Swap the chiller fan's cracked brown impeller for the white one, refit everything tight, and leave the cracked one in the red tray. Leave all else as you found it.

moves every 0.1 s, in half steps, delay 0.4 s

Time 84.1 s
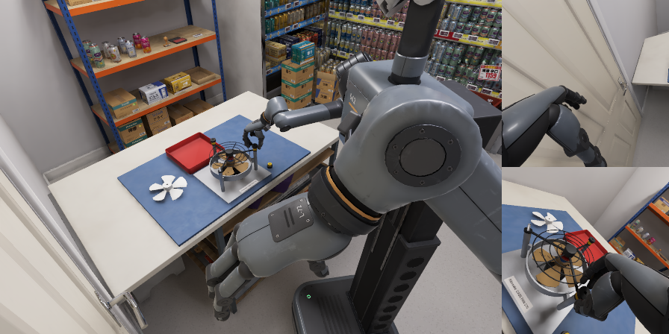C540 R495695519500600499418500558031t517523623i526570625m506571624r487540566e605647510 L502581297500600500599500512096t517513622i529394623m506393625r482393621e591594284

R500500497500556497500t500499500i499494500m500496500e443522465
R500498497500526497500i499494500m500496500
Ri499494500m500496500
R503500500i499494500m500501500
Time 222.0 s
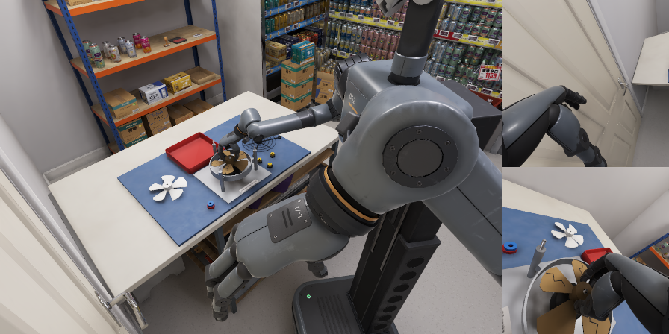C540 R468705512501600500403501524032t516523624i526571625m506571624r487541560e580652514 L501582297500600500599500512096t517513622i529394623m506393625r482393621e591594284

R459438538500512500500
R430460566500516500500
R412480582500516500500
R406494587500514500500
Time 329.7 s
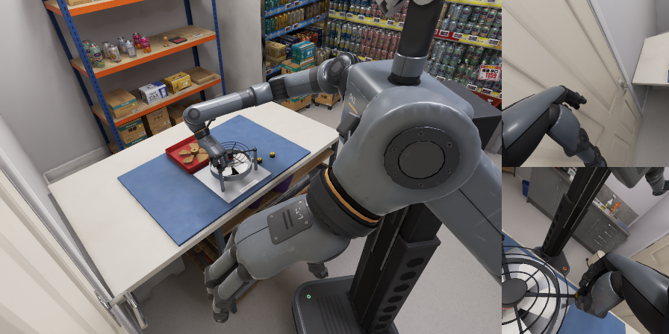C540 R459695484500600500563500422016t518529623i525561624m506563625r486543556e523628513 L501582296500600500599500512096t517513622i529394623m506393625r482393621e591594284

R502502499499610498500
R500504497500604500500e575498528
R499502496500598500500e566522509
R499502496500596500500e560548490
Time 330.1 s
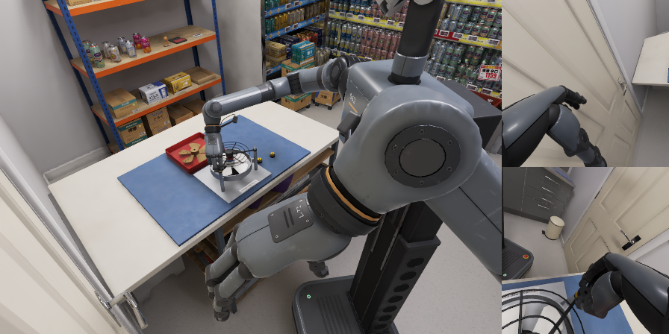C540 R459695484500600501487501401016t518529623i525561624m506563625r486543556e541629525 L501581297500600500599500512096t517513622i529394623m506393625r482393621e591594284

R499502496500596500500
R496500495500600503500
R496500495501604502500
R496500498501610502500
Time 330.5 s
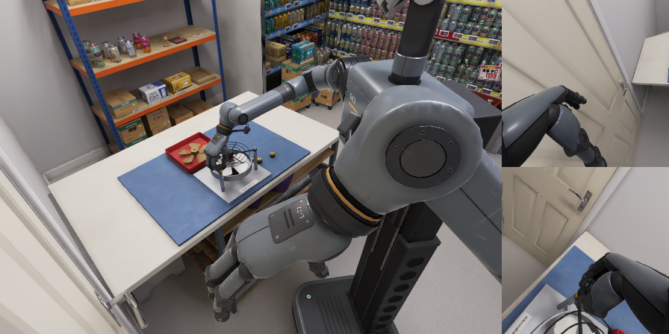C540 R458694484501600500422501437016t518529623i525561624m506563625r486543556e556629530 L502581297500600500599500512096t517513622i529394623m506393625r482393621e591594284

R496500498501614502500
R494500500501612502500
R494500500502612499500
R496500501502606499500
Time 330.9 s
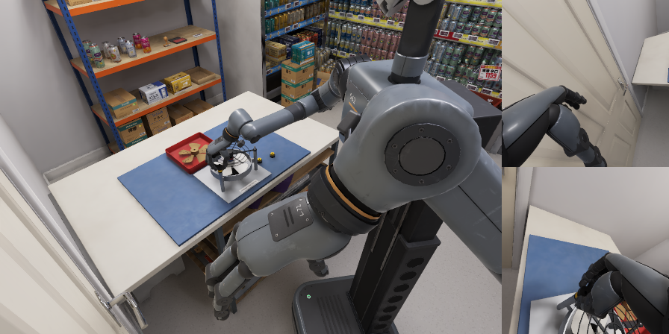C540 R458694484501600500400501508016t517529623i525561624m506563625r486543556e565645521 L502581297500600500599500512096t517513622i529394623m506393625r482393621e591594284

R497500500503586500500
R499500498501560502500t500508498i500498499m500496498
R499500498500530500500t500501500i500499500m500499500
Rt501499500i500501500m500501500
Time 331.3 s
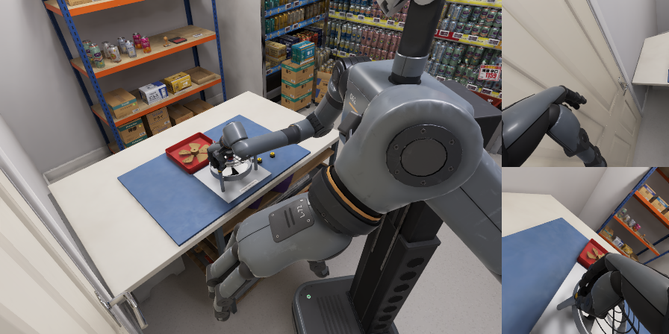C540 R458695484500600499439501579016t517529623i525561624m506563625r486543556e558660500 L502581297499600500599500512096t517513622i529394623m506393625r482393621e591594284

Rt501498500i500501500m500501500
Rt501498500i500502500m500501500
Rt500498500i500503500m500502500
Rt500497500i501506500m500506499r500499503
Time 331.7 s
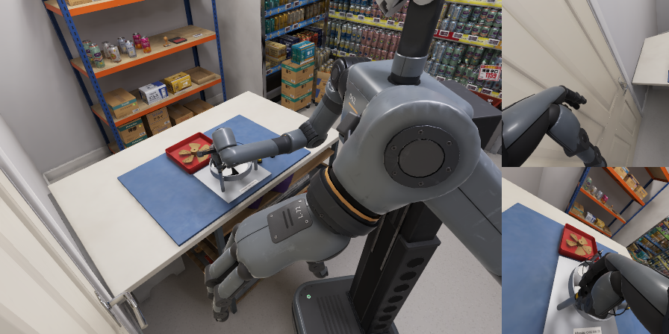C540 R458695484500600500471500596018t516528623i525561624m506564625r486543556e550663488 L501581297500600500599500512096t517513622i529394623m506393625r482393621e591594284

Ri501506500m500506499r500498506
Rm500503500r500497507
Ri500502501r500498506
Ri500501501r500499504
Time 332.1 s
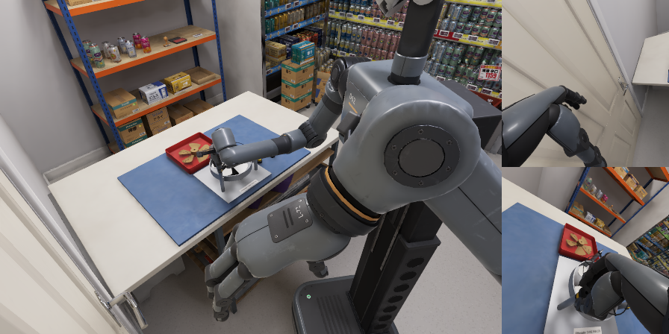C540 R458695484500600500471500596023t517526623i525564624m506567625r486543557e550663487 L501581297500600500599500512096t517513622i529394623m506393625r482393621e591594284

hold
hold
R503498503500476500500r500500501e516494531
R502498506500446500500
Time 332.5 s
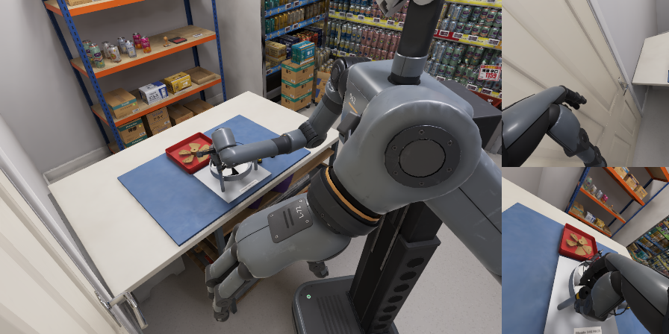C540 R458695484500600500471500596030t517524623i526570625m506571625r487540565e550663487 L501581297500600500599500512096t517513622i529394623m506393625r482393621e591594284

R504498505500418500500
R503498503500400500500e556468592
R502500499498390501500
R500500497497388500500
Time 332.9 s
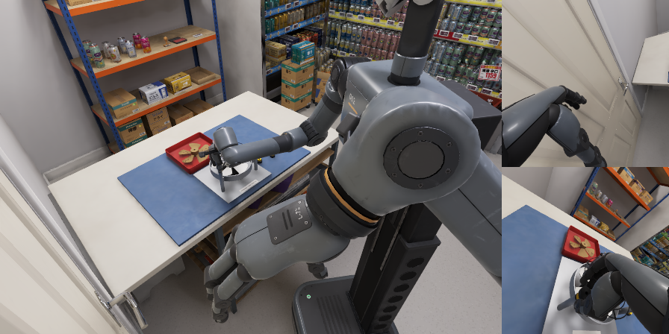C540 R458695484500600500459500591030t517524623i526570625m506571625r487540566e551663490 L501582296500600501599500512096t517513622i529394623m506393625r482393621e591594284

R499498496497388500500e519424592
R499498496498390501500
R502500499498394501500
R502500499497400500500
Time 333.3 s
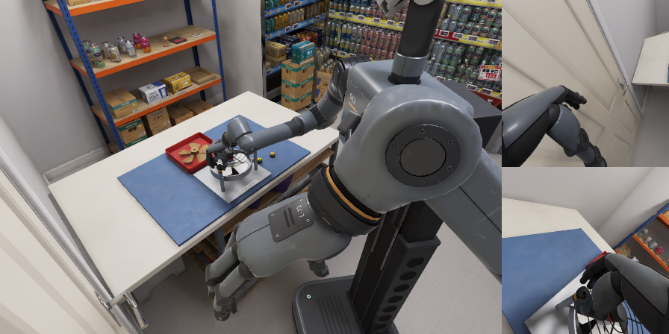C540 R458695485501600500408500539030t517524623i526570625m506571625r487540567e562657508 L502581297500600500599500512096t517513622i529394623m506393625r482393621e591594284

R501498502497404500500
R500498503497406500500e444448515
R500498503497404500500
R500496500497398500500
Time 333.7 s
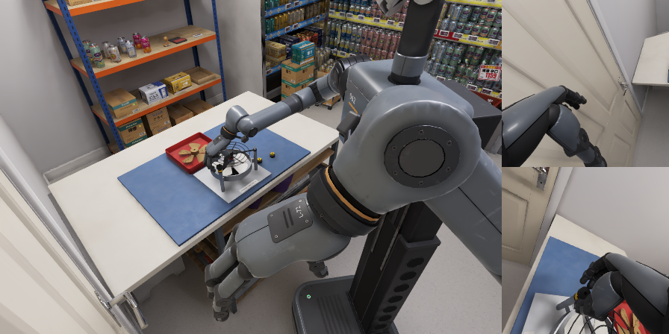C540 R458695484501600501405501469030t517524623i526570625m506571625r487540567e563639526 L501581297500600500599500512096t517513622i529394623m506393625r482393621e591594284

R500496500497390500500
R500498500497388500500
R500498500497388500500
R500498500500388500500
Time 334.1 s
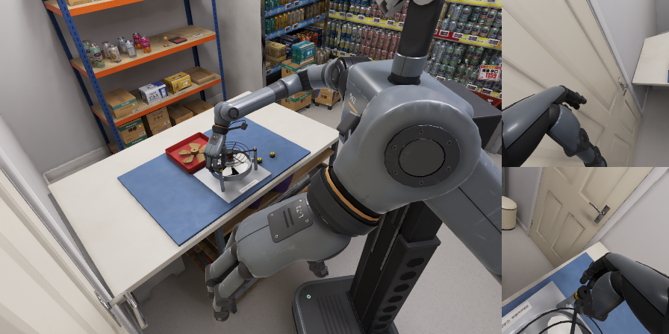C540 R458695484500600501457501410030t517524623i526570625m506571625r487540567e551627530 L501581297500600500599500512096t517513622i529394623m506393625r482393621e591594284

R502496499500394500500t500503501i499495500m500495500
R502496499502414499500i499494500
R501498502502440499500t500504500i499494500m500495500
R501498502502470499500t500505500i499494500m500495500
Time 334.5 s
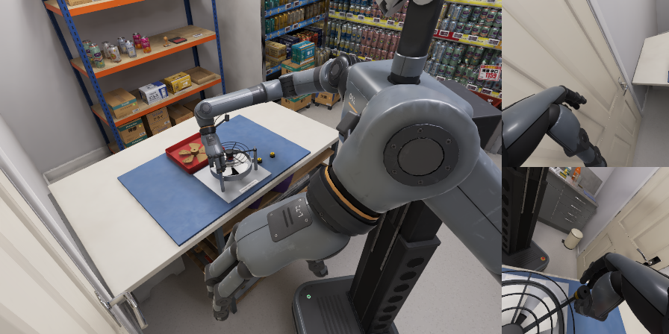C540 R459695484499600499537500407030t517524623i526570625m506571625r487540567e533629521 L501581297500600500599500512096t517513622i529394623m506393625r482393621e591594284

Rt500501500i499494500m500495500
R500500500i500498500m500495500
R500500500500510500500t500507498i500496498m500498499
R499500498500534500500t501515496i499493497m500496497r500500498
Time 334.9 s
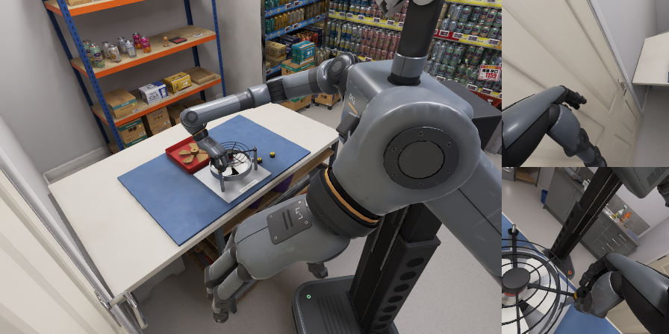C540 R459695483500600499579500439022t517526624i525565625m506566625r487540567e521628511 L501582296500600500599500512096t517513622i529394623m506393625r482393621e591594284

R499500498500560500500t502519495i499491497m500494497r500500497e532500533
R499500498500586500500r500500497
R500500497500604500500i499490497m500494498r500500497
R500500497500610500500t502517495m500493497r500500497
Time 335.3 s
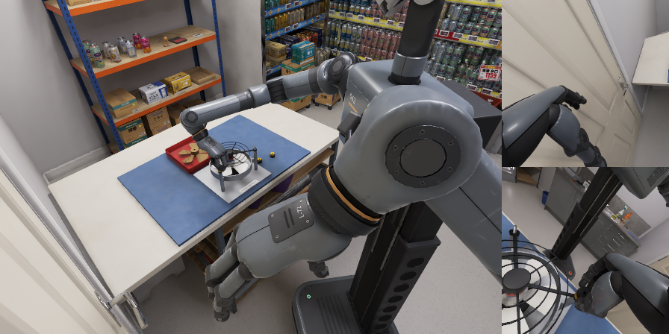C540 R459695483500600500578500437018t517527624i525562625m506563625r487540567e521628511 L501581296500600500599500512096t517513622i529394623m506393625r482393621e591594284

R499500498500612500500t502518494i499489496m500492497r500500497
R499502498500612500500r500500497
R499502498500608500500r500500497
R497502497500600500500e570508519
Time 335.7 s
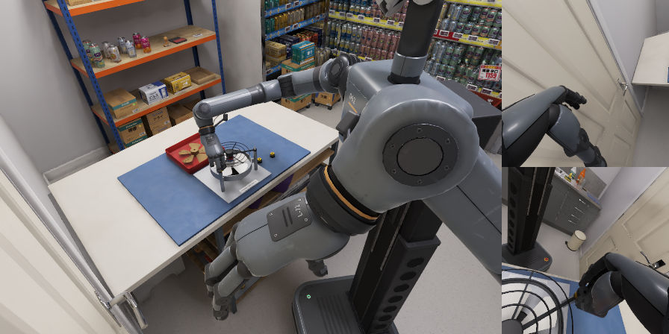C540 R459695484500600501522500402016t517529624i525562625m506562624r487540563e532629520 L501581297500600500599500512096t517513622i529394623m506393625r482393621e591594284

R496502498500594500500e564534500
R496500498498594501500i499490497m500493497r500501499
R496500498501596502500e552574465
R494500500501600502500
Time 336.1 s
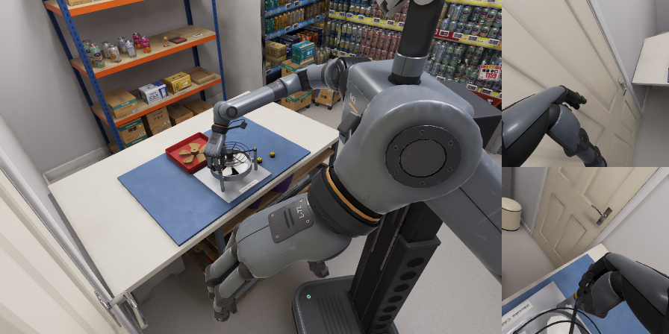C540 R458694484501600501444501417016t516529623i525561625m506562624r487540559e550627530 L502581297500600500599500512096t517513622i529394623m506393625r482393621e591594284

R494500500501608502500t503519494r500501499
R496498501503610500500
R494498502503612500500
R495500504502614499500
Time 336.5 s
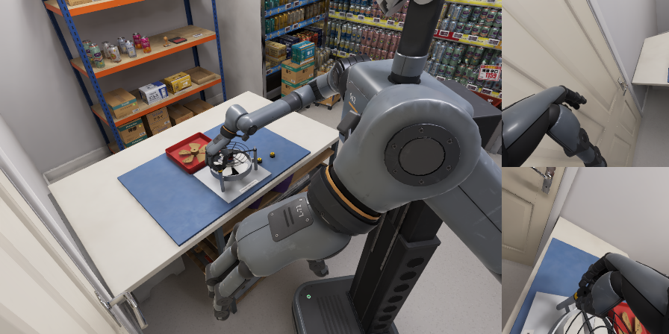C540 R458694484501600500403501474016t516528623i525561625m506561624r487541558e563637527 L501581297500600500599500512096t517513622i529394623m506393625r482393621e591594284

R497498503502612499500e441544403
R498498501503600497500
R498498501504578499500t504519495i499492498m500495498r500501500
R498498501503550497500t502509498i500496499m500497499
